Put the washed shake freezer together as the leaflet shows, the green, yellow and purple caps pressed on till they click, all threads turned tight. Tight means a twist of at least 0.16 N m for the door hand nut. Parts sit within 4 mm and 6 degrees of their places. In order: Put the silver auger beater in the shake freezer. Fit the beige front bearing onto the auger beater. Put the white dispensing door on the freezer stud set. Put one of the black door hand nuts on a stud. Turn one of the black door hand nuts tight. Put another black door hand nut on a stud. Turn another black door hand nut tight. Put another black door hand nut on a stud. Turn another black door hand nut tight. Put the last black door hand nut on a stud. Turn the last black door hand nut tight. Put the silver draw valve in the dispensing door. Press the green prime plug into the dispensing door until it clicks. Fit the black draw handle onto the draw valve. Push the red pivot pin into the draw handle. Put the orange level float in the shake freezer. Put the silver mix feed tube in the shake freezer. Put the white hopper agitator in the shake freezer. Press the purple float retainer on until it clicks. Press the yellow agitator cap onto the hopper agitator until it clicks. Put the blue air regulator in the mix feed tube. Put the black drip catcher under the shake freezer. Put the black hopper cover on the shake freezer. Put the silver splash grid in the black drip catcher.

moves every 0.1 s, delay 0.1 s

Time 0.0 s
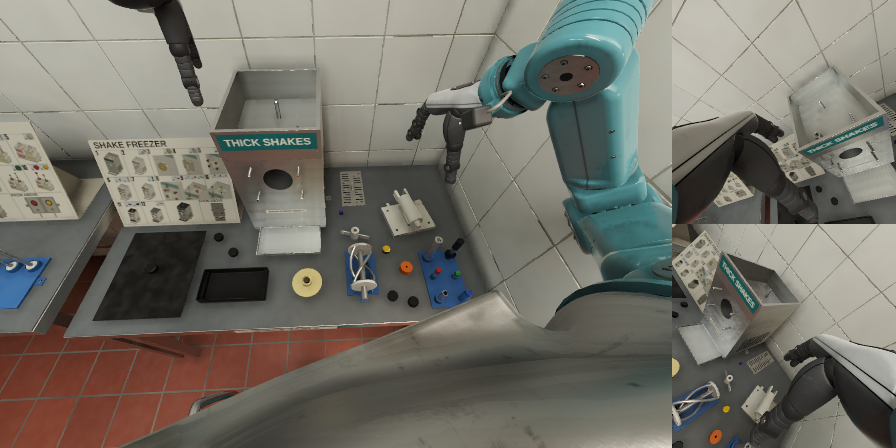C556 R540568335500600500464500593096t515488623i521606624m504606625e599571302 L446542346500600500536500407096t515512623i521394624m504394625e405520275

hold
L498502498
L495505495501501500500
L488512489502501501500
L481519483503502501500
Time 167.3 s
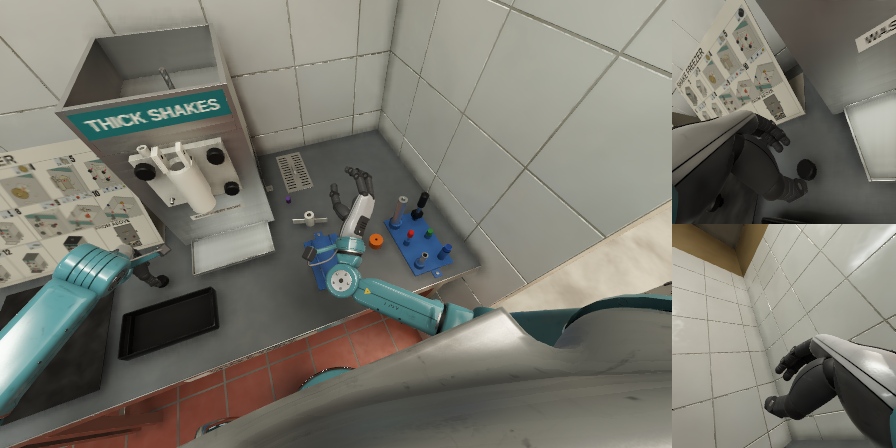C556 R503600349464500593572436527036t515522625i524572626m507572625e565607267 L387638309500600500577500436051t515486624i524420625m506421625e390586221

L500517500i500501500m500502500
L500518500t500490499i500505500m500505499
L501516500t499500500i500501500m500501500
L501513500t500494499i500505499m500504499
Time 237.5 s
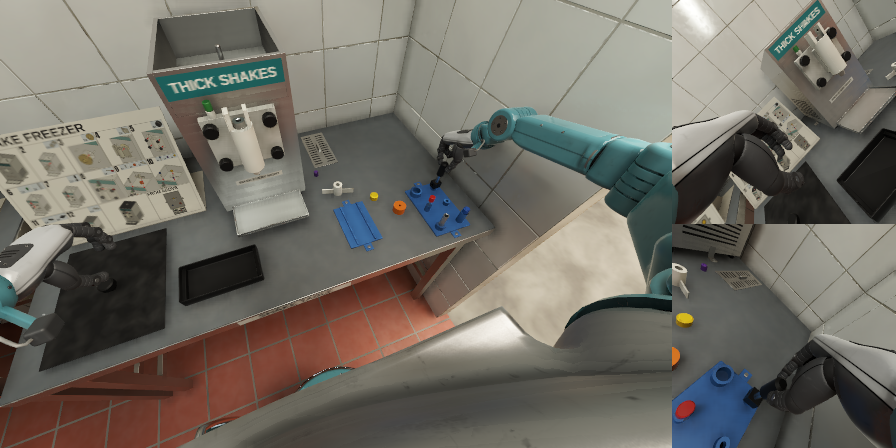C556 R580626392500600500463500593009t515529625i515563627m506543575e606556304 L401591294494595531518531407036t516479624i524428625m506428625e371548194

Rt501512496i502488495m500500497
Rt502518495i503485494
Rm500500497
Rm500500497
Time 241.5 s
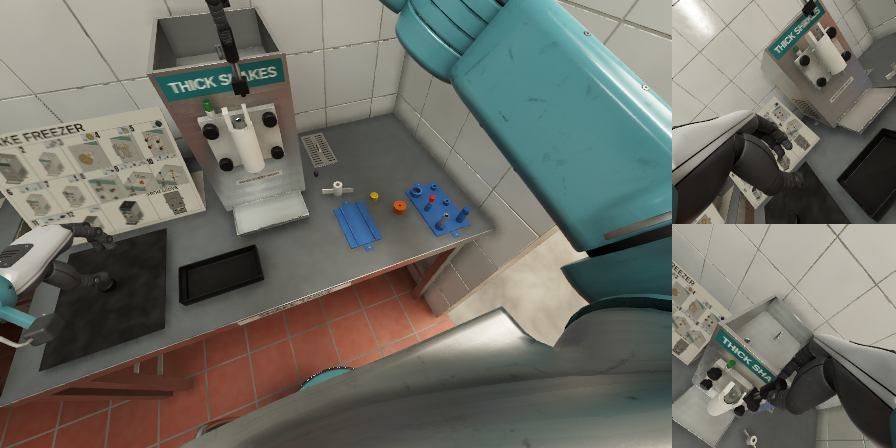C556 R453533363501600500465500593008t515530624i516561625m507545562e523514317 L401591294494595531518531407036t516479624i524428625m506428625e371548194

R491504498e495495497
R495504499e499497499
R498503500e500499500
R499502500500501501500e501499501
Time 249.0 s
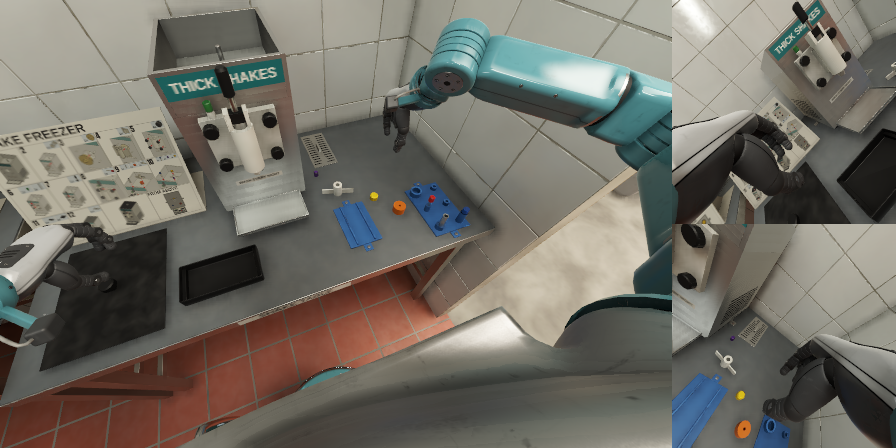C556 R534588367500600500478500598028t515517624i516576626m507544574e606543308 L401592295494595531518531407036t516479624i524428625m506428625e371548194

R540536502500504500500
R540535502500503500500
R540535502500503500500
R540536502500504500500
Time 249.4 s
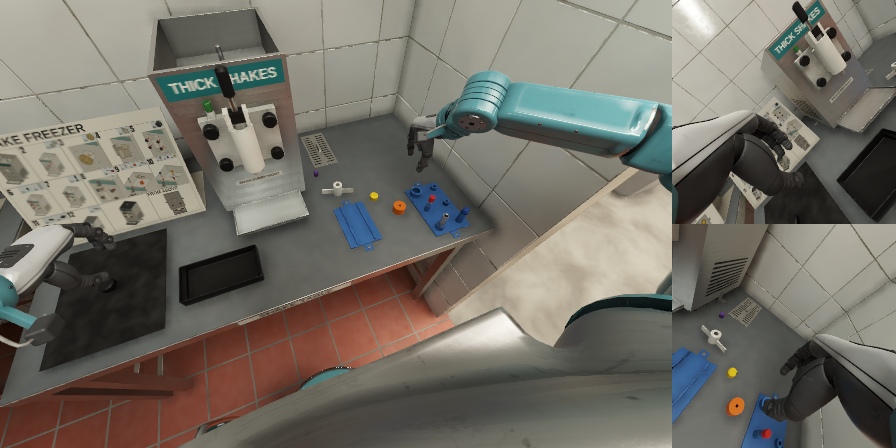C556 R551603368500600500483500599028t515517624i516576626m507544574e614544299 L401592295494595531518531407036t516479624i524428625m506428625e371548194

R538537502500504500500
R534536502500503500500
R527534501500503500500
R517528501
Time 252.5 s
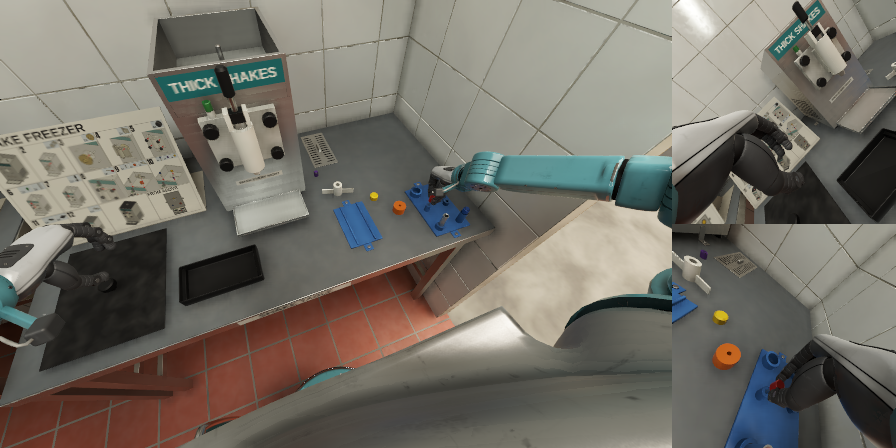C556 R570637370500600500489500599004t515532625i516559626m506544574e613551298 L401591295494595531518531407036t516479624i524428625m506428625e371548194

Rt502516494m500500497
R500495500t502517494i503484494m500500497
R499488500m500500497
R498476500500500501500m500500497
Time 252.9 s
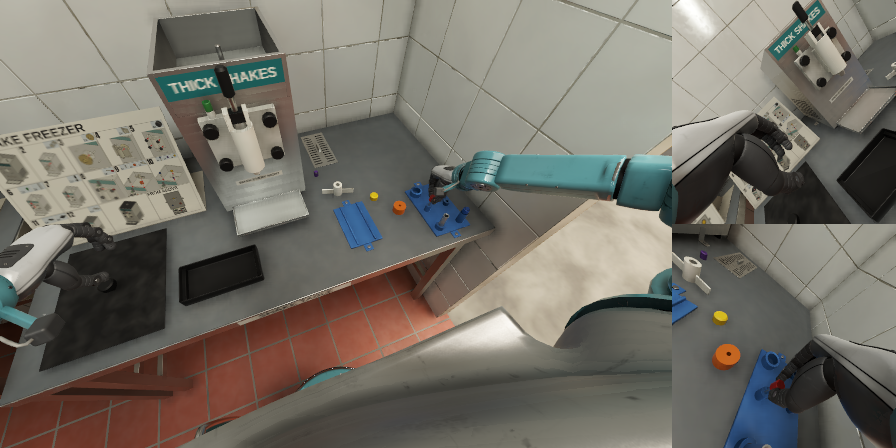C556 R569635370500600500489500599003t515533624i516558625m506544570e614550297 L401591294494595531518531407036t516479624i524428625m506428625e371548194

R494467500500500503500m500500497
R484464501499498509500
R473468502498496515500m500500497
R467472503498495518500
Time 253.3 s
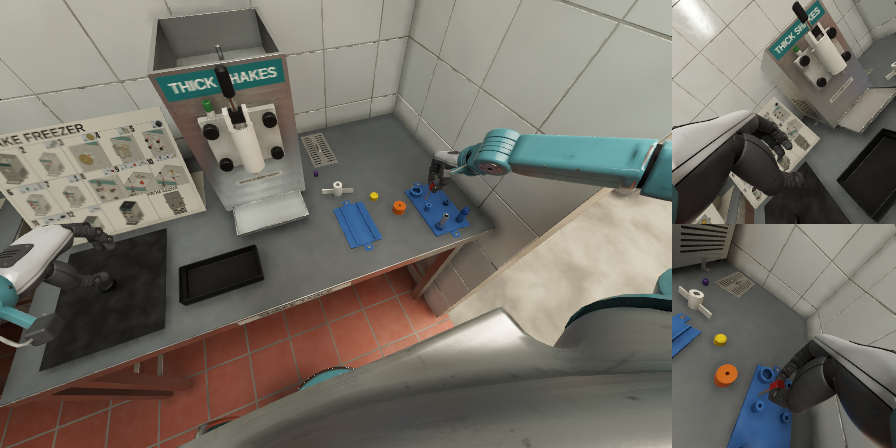C556 R563621370488599498487500599003t515533624i517558625m506544567e616546296 L401591295494595531518531407036t516479624i524428625m506428625e371548194

R466475502498495518500m500500497
R466477502499495518500
R466478503499495519500m500501497
R466479503498495519500
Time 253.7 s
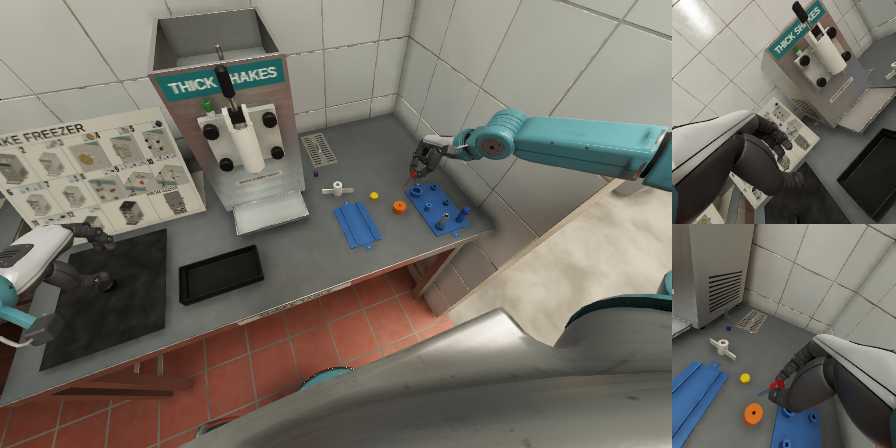C556 R547610371462592494480498598003t515533624i517558625m506545564e615545297 L401591295494595531518531407036t516479624i524428625m506428625e371548194

R466478503498496518500
R465479502498496518500
R465479502498495519500
R465479502499495519500
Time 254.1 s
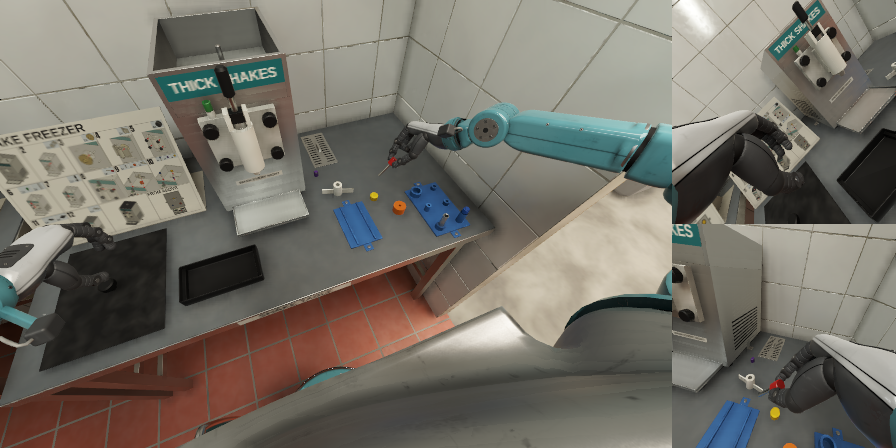C556 R531601371440579488474495596004t515533624i517558625m506545562e612548300 L401591295494595531518531407036t516479624i524428625m506428625e371548194

R465479503499495519500
R465480502498495519500
R465480502498495519500e485518509
R465480502498495518500e482520509
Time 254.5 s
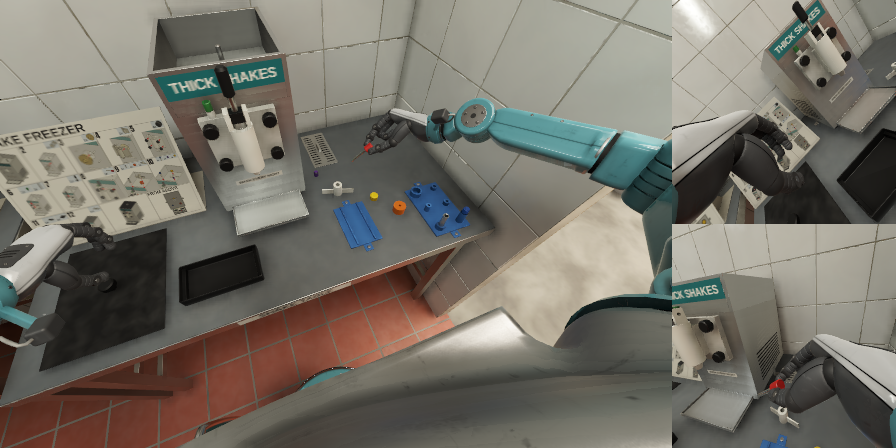C556 R515591372422559481469489594004t515533624i517558625m506545562e606554304 L401591294494595531518531407036t516479624i524428625m506428625e371548194

R464479503498496518500
R464479502498496519500
R464480502499495519500
R464480503499495518500
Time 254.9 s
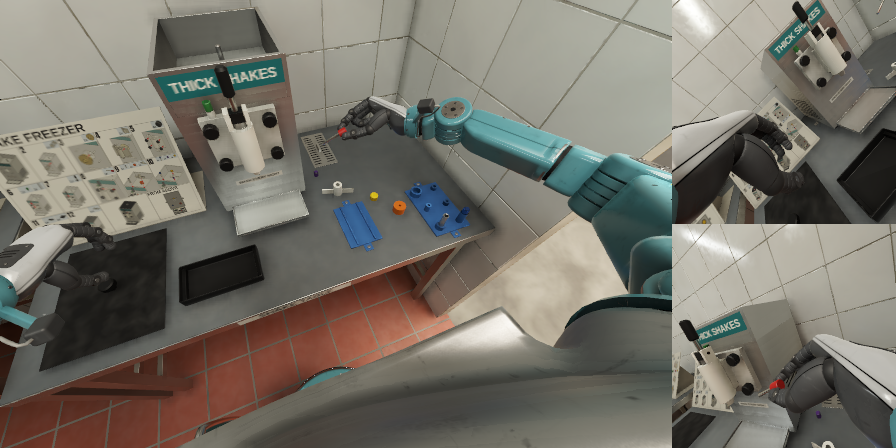C556 R500581373410536474466483592004t515533624i517558625m506545562e596566307 L401591295494595531518531407036t516479624i524428625m506428625e371548194

R463480503498495518500
R463481502498496518500e458529504
R463481501498496518500e454529501
R464485499499497515500
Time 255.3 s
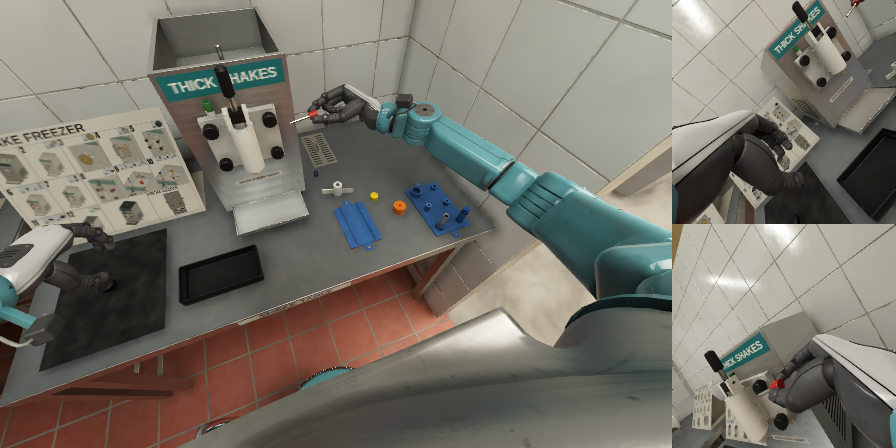C556 R482570373406508466465475590004t515533624i517558625m506545562e578577309 L401591294494595530518531407036t516479624i524428625m506428625e371548194

R466488497499498511500
R474493496499499506500t503517495
R484497496500499503500
R493499497
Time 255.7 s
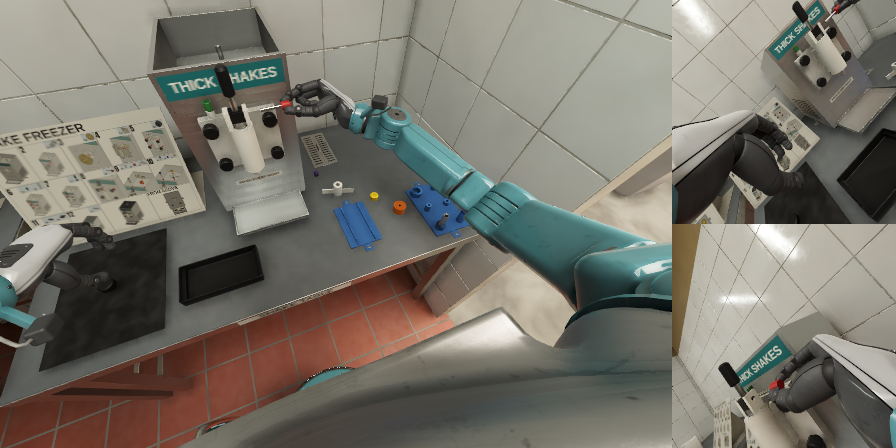C556 R473568372407500464465473590004t516533624i517558626m506545562e567581310 L401591294494595531518531407036t516479624i524428625m506428625e371548194

R498500499
hold
hold
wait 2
R496500499500501499500
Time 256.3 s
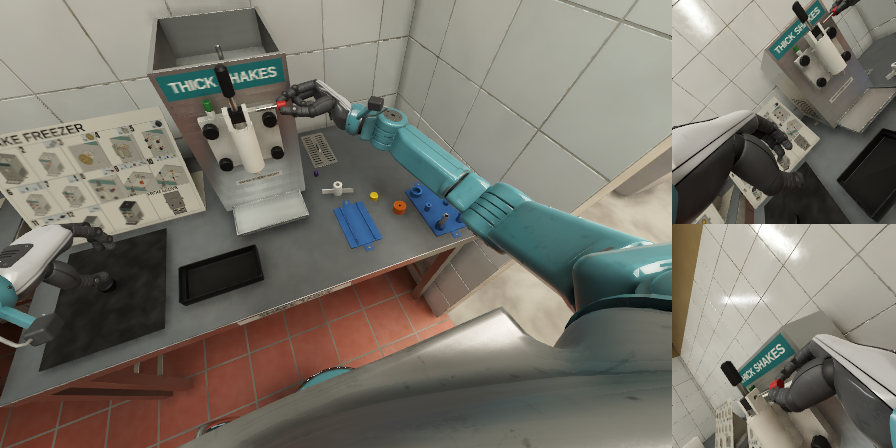C556 R472568371407500464465473590004t516533624i517558626m506545562e567581310 L401591294494595531518531407036t516479624i524428625m506428625e371548194

R493501497
R492500497
R492500497
R493500498
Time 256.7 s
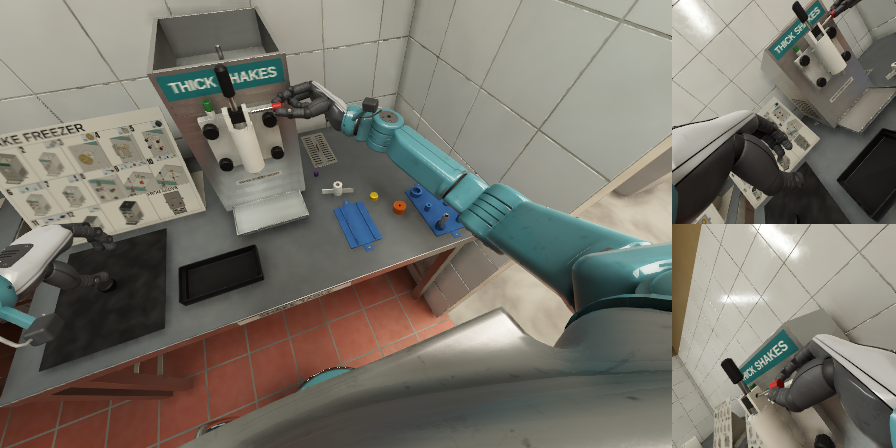C556 R469568370406500465466473590004t516533624i517558626m506545562e566581309 L401591294494595531518531407036t516479624i524428625m506428625e371548194

R494500498
hold
hold
hold
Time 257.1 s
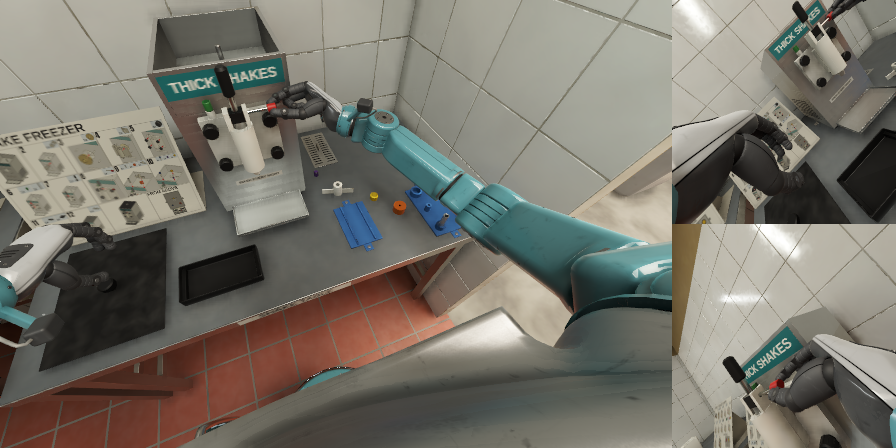C556 R467568370406500465466473590004t516533624i517558626m506545562e565581309 L401591294494595531518531407036t516479624i524428625m506428625e371548194

hold
hold
R501501500
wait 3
R496500499
R493500498
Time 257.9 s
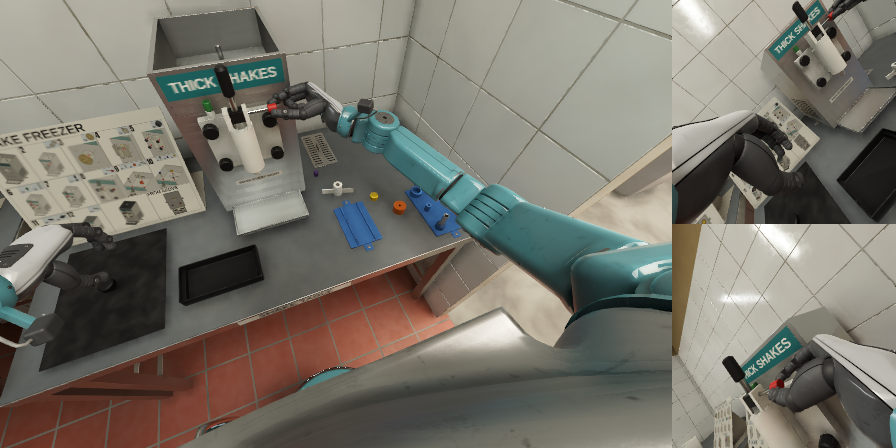C556 R467568370406501465466473590004t516533624i517558626m506545562e565581309 L401591294494595531518531407036t516479624i524428625m506428625e371548194

R492500497
R493500497
R495500498
hold
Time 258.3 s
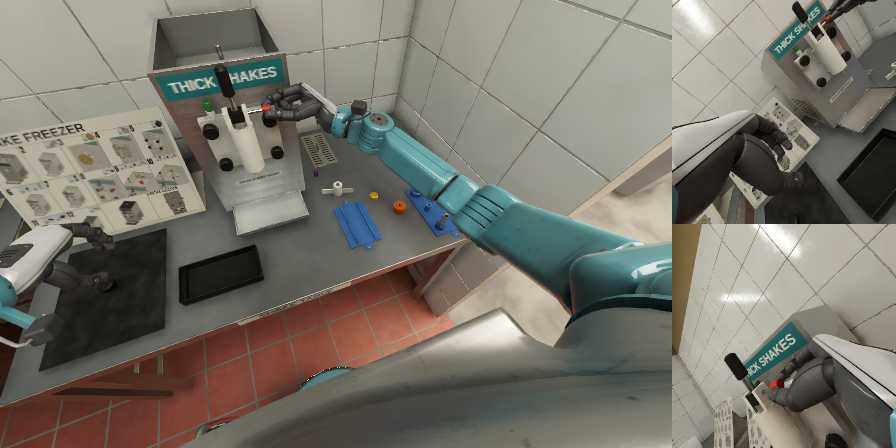C556 R464568369406500465466473590004t516533624i517558626m506545562e563582309 L401591294494595531518531407036t516479624i524428625m506428625e371548194

hold
hold
R497500499
R494500498
R491500496
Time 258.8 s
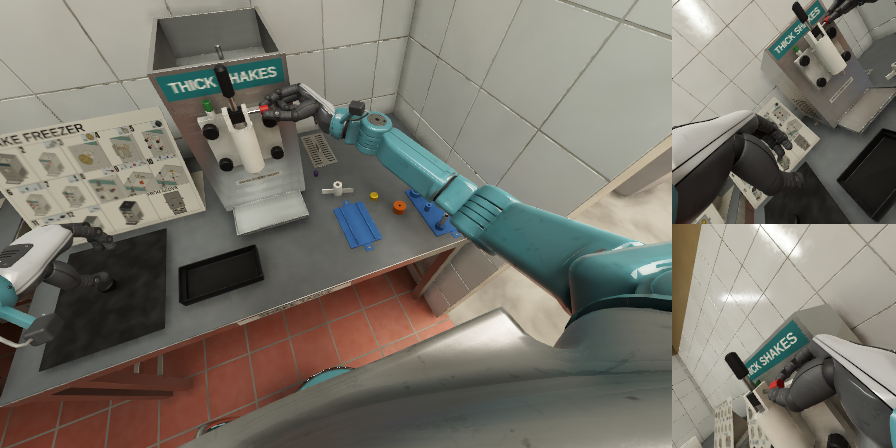C556 R463568368406500465466473590004t516533624i517558626m506545562e562582309 L401591294494595531518531407036t516479624i524428625m506428625e371548194

R490500496
R490500496
R491500497
hold
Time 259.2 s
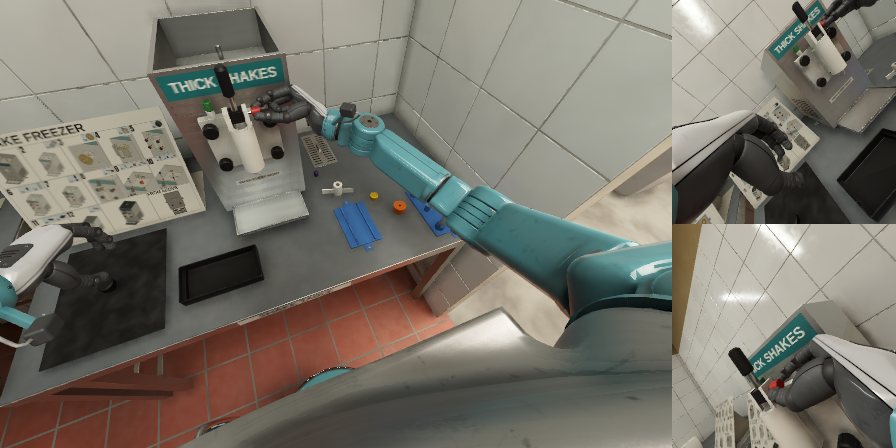C556 R459568367406501465466473590004t516533624i517558626m506545562e560582309 L401591294494595531518531407036t516479624i524428625m506428625e371548194

hold
R500500500
hold
Rt502512496i501488496
Rt501504499i500496499
Rt500499500i500501500
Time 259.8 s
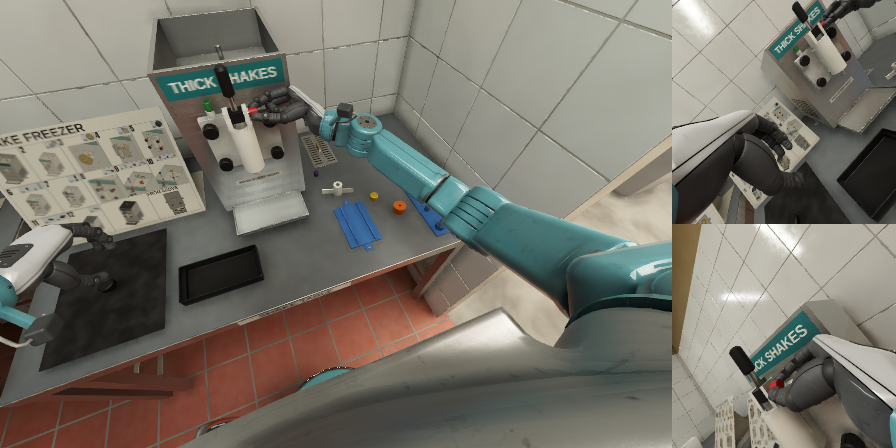C556 R459568366406501465466473590004t516533624i516559626m506545562e560582309 L401591294494595531518531407036t516479624i524428625m506428625e371548194

Rt500499500
Rt500498500i501502500
Rt500498500i500502500
Rt500495500i500506500m500500502
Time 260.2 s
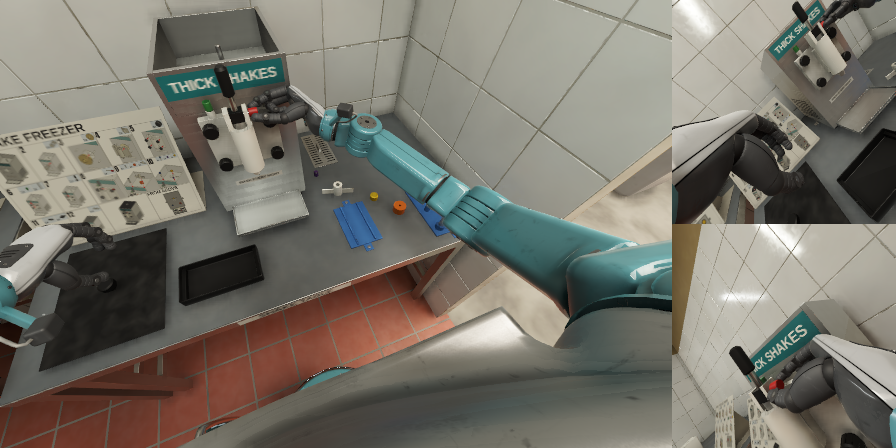C556 R459568366406501465466473590008t516531625i517561626m506545562e560582309 L401591294494595531518531407036t516479624i524428625m506428625e371548194

Rt499490500i499511500m500497504
Rt499486500i499515500m500499504
Rt499486500i499514500m500499507
Rm500500506
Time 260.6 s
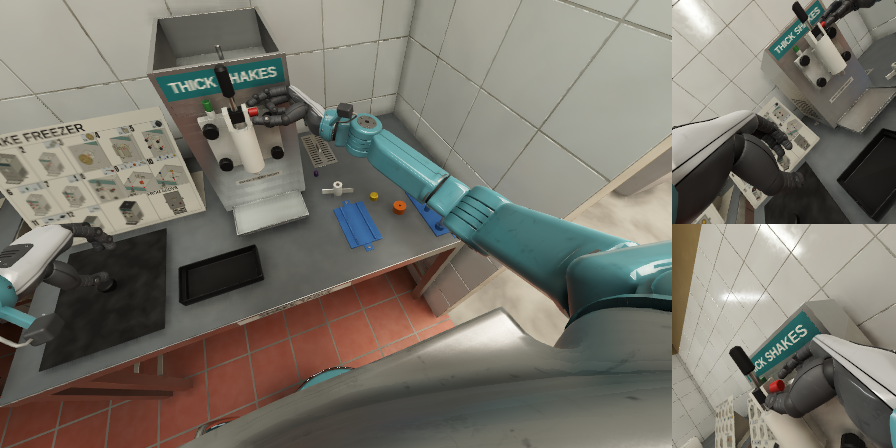C556 R459568366406500465466473590024t515520625i516574626m506544566e560582309 L401591294494595531518531407036t516479624i524428625m506428625e371548194

Rm500500506
Rm500500504
hold
hold
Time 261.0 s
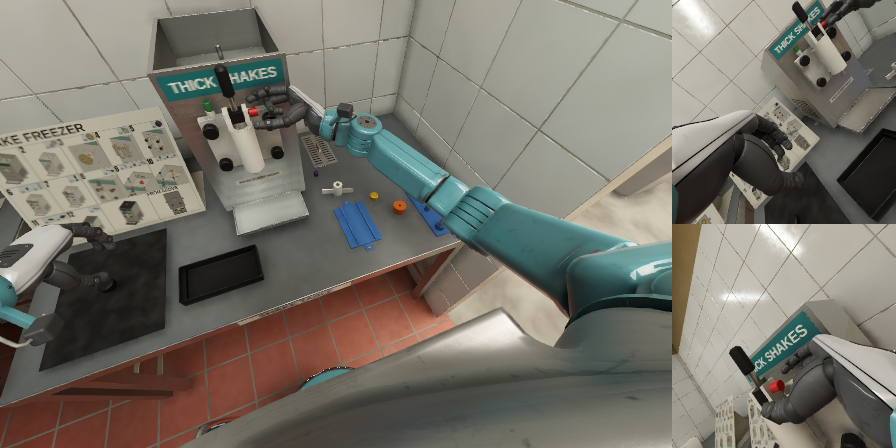C556 R459568366406500465466473590034t515513625i515580626m506543574e560582309 L401591294494595531518531407036t516479624i524428625m506428625e371548194

hold
R501500500
R506500502
R513500505500500499500e510496502
R524503508500500498500e518494502
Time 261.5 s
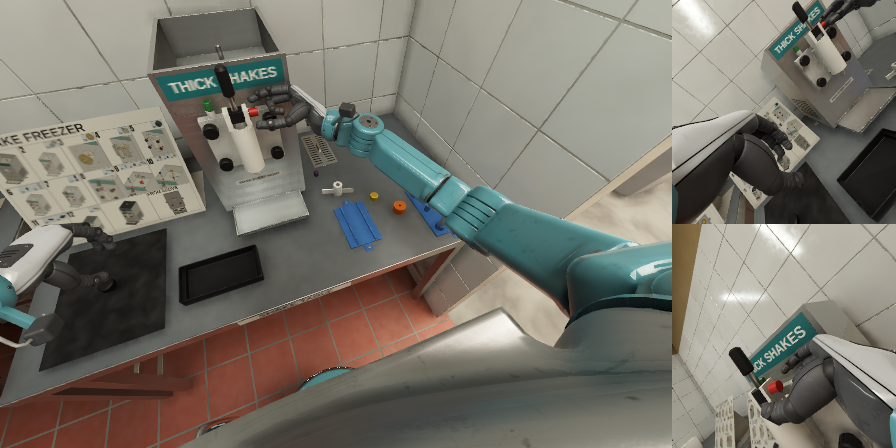C556 R462568368406501465466474590034t515513625i515580626m506543574e562582310 L401591294494595531518531407036t516479624i524428625m506428625e371548194

R535507510501500496500
R543516508503499491500
R545524505505499486500
R545529503505499483500
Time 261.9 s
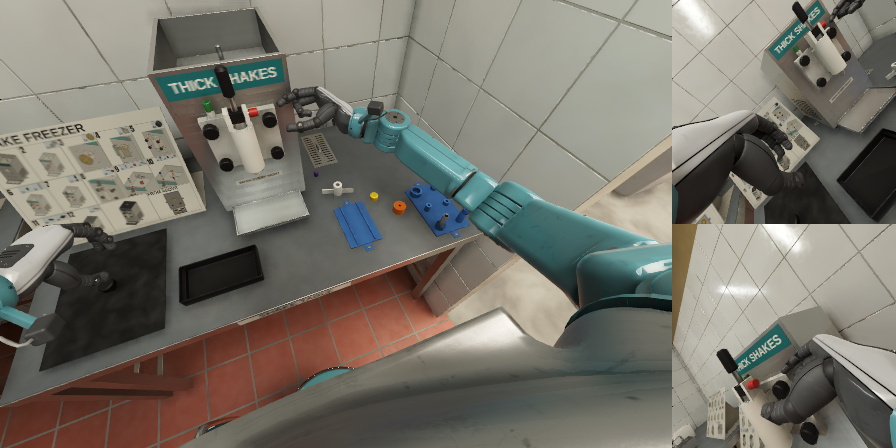C556 R478575371408514465462474589034t515513625i515580626m506543574e574579309 L401591295494595531518531407036t516479624i524428625m506428625e371548194

R545530502505499482500
R545531502505498482500e531485497
R544532501506498482500e528485497
R544531502506499482500
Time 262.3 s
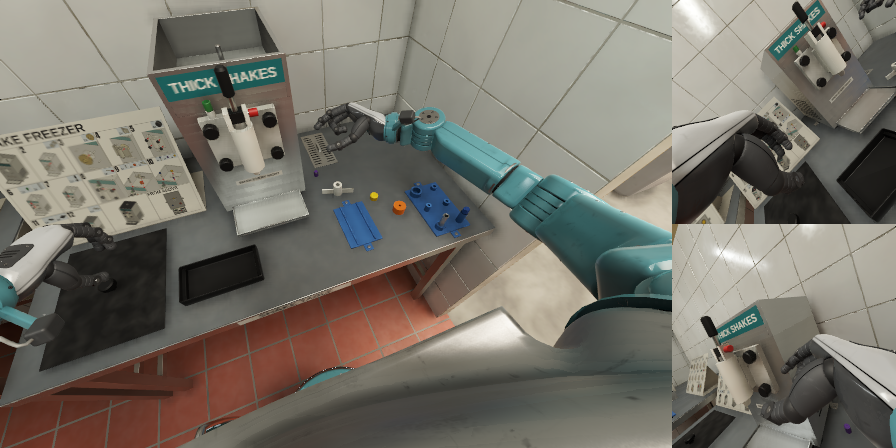C556 R497590372415540465454478586034t515513625i515580626m506543574e588573308 L401591294494595531518531407036t516479624i524428625m506428625e371548194

R544531502505499482500
R543531501505499482500
R543532501505499482500
R543532502505499482500
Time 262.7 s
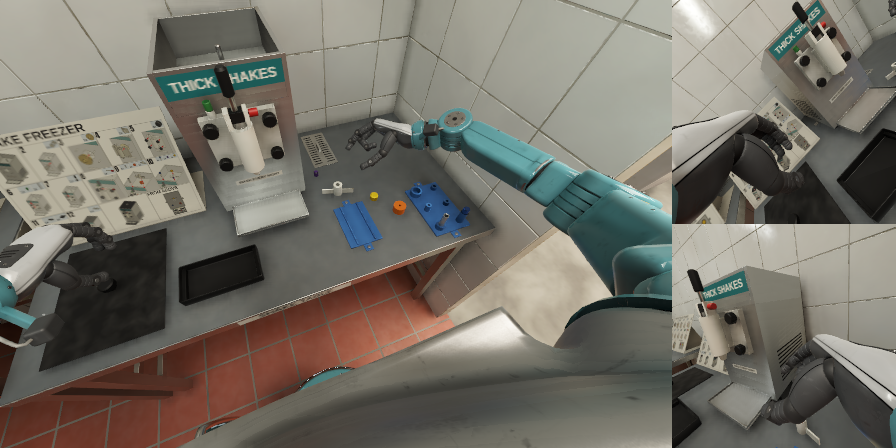C556 R519606373432566469448485584034t515513625i515580626m506543574e596569305 L401591294494595531518531407036t516479624i524428625m506428625e371548194

R543532501506498481500
R543532501506498481500
R543532501505499482500e511490496
R542532501505499482500
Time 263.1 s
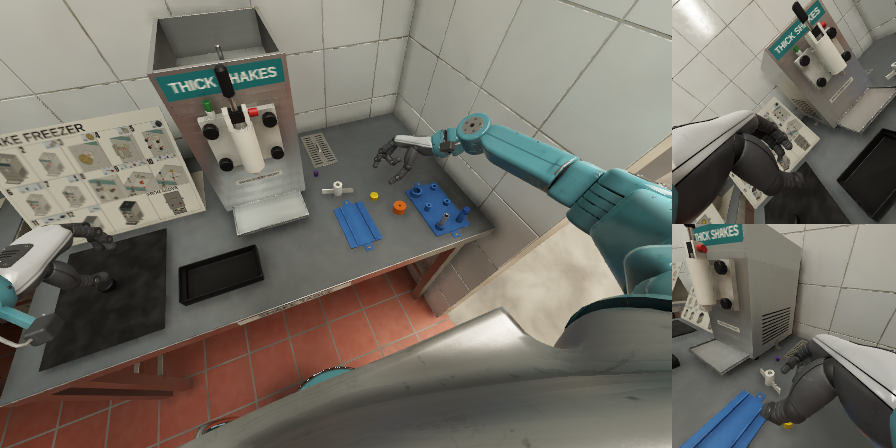C556 R538621373453584474443493582034t515513625i515580626m506543574e601566303 L401591295494595531518531407036t516479624i524428625m506428625e371548194

R541532501505499482500
R533534500505499485500
R524532499504500488500
R511526497502500493500
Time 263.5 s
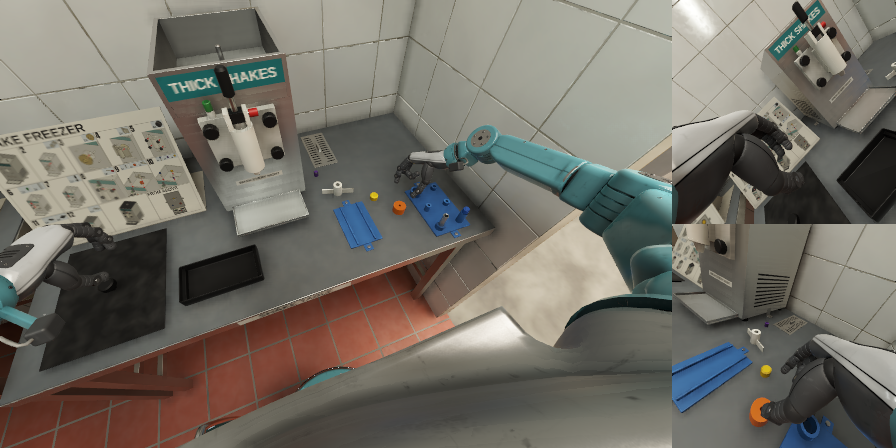C556 R552635373471593480442499581034t515513625i515580626m506543574e603566302 L401591294494595531518531407036t516479624i524428625m506428625e371548194

R503517497501500497500
R499509498
hold
hold
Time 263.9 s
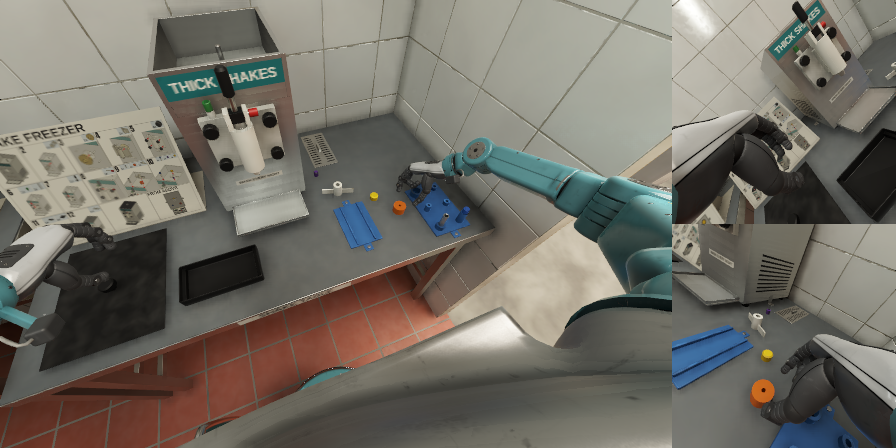C556 R552638373472594480442500581034t515513625i515580626m506543574e602567301 L401591295494595531518531407036t516479624i524428625m506428625e371548194

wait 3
R498505499
R496511498
R494517497
R494520497
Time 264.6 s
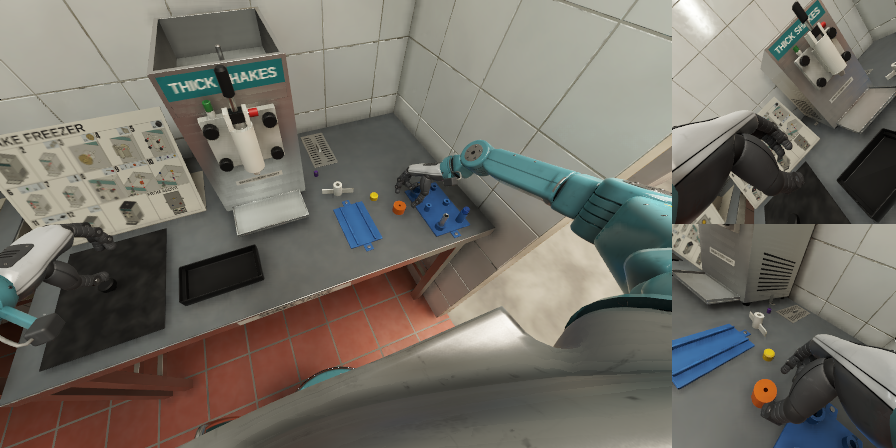C556 R550642372472594480442500581034t515513625i515580626m506543574e600570301 L401591295494595531518531407036t516479624i524428625m506428625e371548194

R494519496
R496514497
R498507498
hold
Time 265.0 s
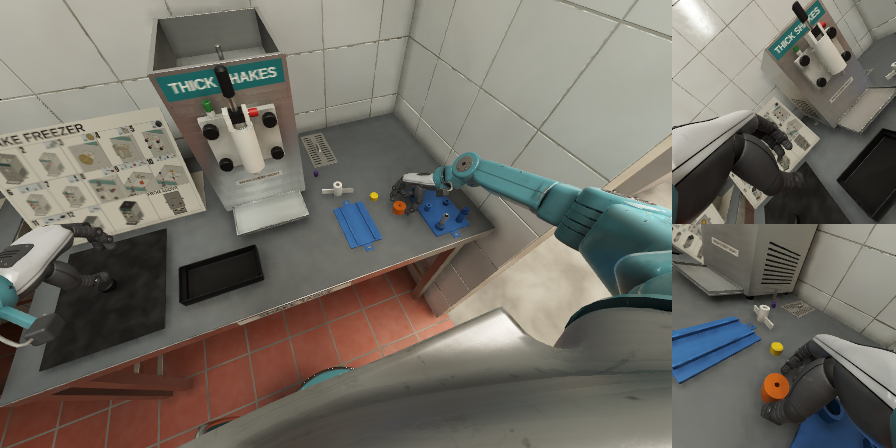C556 R548648371472594480442500581034t515513625i515580626m506543574e598573301 L401591295494595531518531407036t516479624i524428625m506428625e371548194

hold
Rt500504500i500497500
Rt500506500i500495500
Ri500495500
Rt500505500i500494500
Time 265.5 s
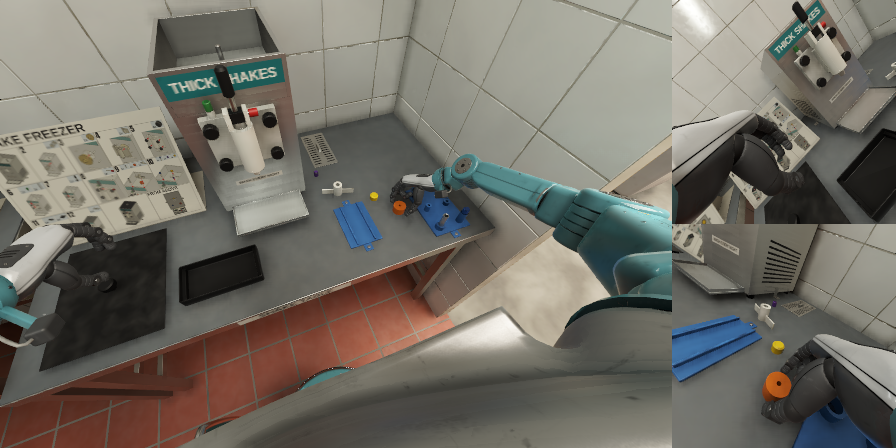C556 R548648371472594480442500581029t515517625i515577626m506543574e598573301 L401591295494595531518531407036t516479624i524428625m506428625e371548194

Rt500504500i500493500
Rt500504500i500493500
Rt500505500i500493500
Rt500501499i500497499
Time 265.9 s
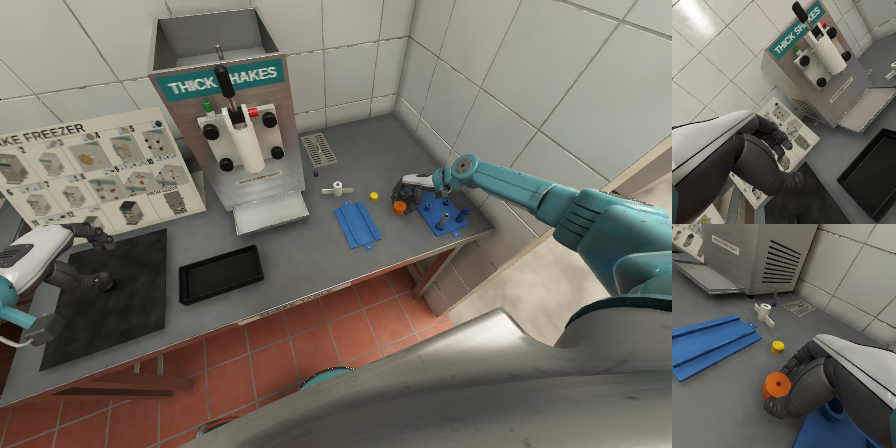C556 R548648371472594480442500581021t515521625i515570626m506543574e598573301 L401591295494595531518531407036t516479624i524428625m506428625e371548194

Rt500507499i500492498m500500499
Rt501513497i502486496m500500497
Rt501517496i502484495
R500495500m500500497
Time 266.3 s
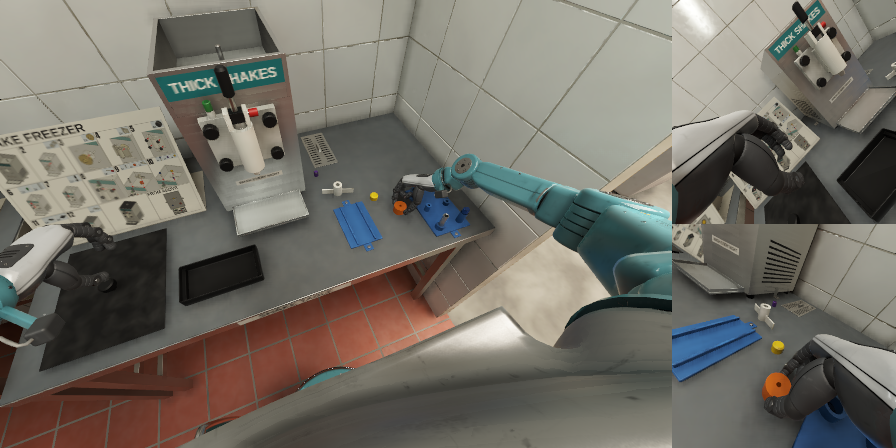C556 R548648371472594480442500581019t515522624i516568625m506544572e598573301 L401591295494595531518531407036t516479624i524428625m506428625e371548194

R500487500t501517496i502484495m500500497
R500476501i502484496m500500497
R499467500m500500497e516479501
R500462500
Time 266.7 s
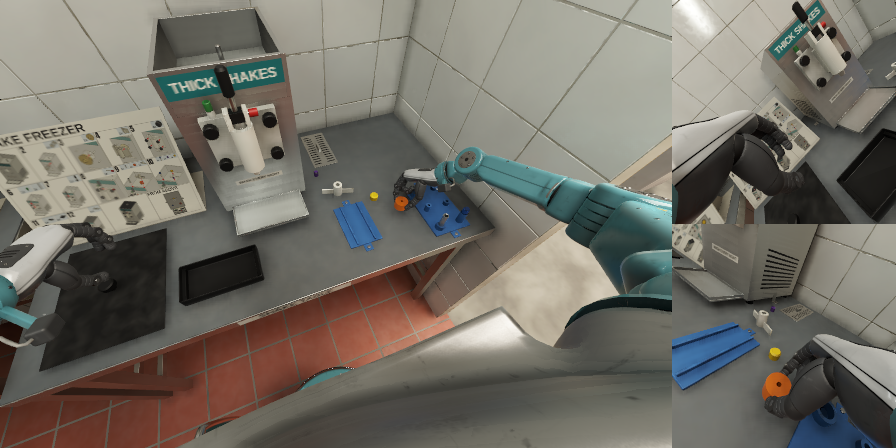C556 R548637371472594480442500581019t515522624i515568625m506544568e602567301 L401591294494595531518531407036t516479624i524428625m506428625e371548194

R500462500m500500497
R500471500
R500482500
R500492500m500501497
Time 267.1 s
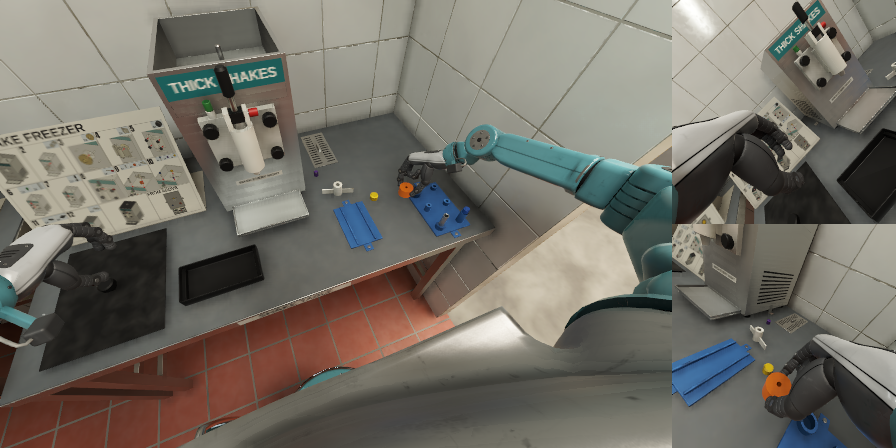C556 R548626371472594480442500581019t515522624i515568625m506544565e607561300 L401591294494595531518531407036t516479624i524428625m506428625e371548194

hold
R500499500
hold
B501500500
B509499500
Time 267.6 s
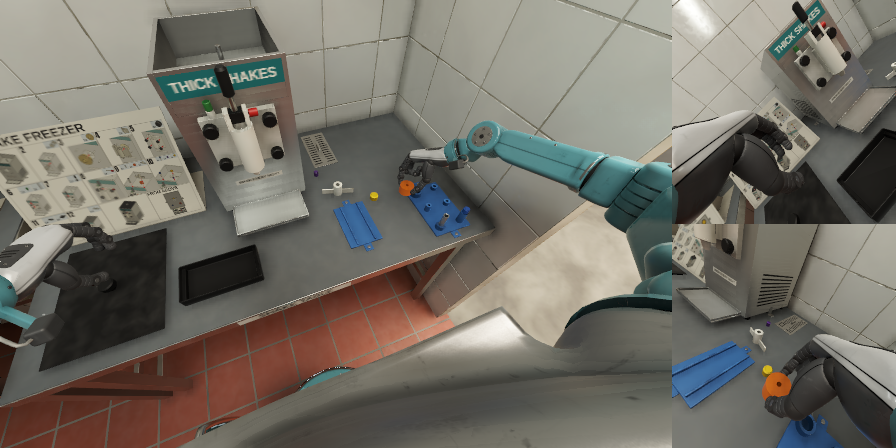C556 R548625371472594480442500581020t515522624i515568625m506545563e607560300 L401591294494595531518531407036t516479624i524428625m506428625e371548194

B523499500
B537499500
B548499499
B553499499
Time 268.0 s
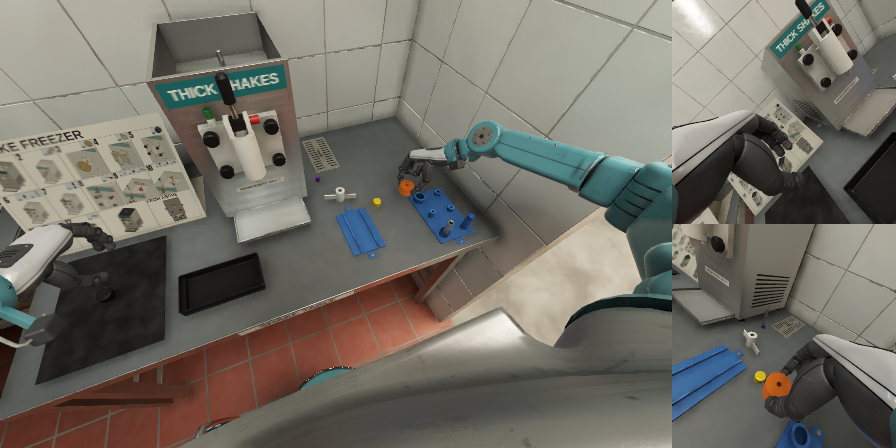C556 R548625371472594480442500581020t515522624i515568625m506545563e606560303 L401591294494595531518531407036t516479624i524428625m506428625e370548197

B553499499
B547499499
B536499500
B522500500
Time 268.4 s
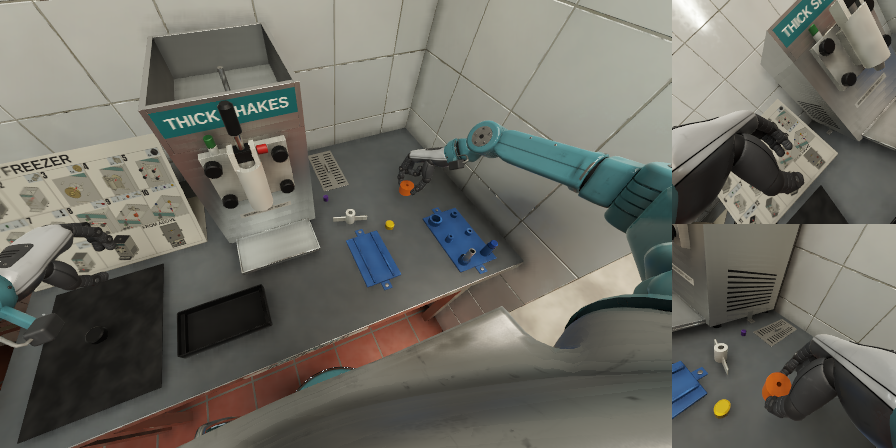C556 R548626370472594480442500581020t515522624i515568625m506545563e608560299 L401592294494595530518531407036t516479624i524428625m506428625e371547193

hold
hold
hold
hold
